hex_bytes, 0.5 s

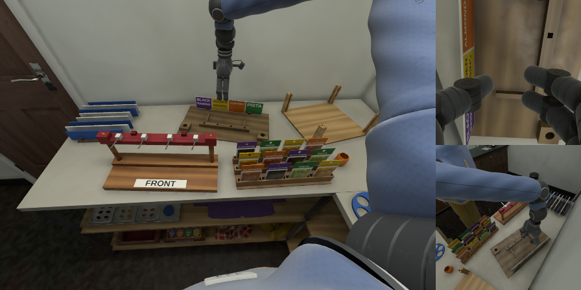R 29 475 774, 1 100 -2, -17 -2 -99, 31, tips 0 -27 177, 15 26 178, -15 26 178. Base. Camera 635, 0 74 68, 100 0 0

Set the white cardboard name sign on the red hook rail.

89E4E2A0B8227EC816CB6800800800800800800800800800800800800
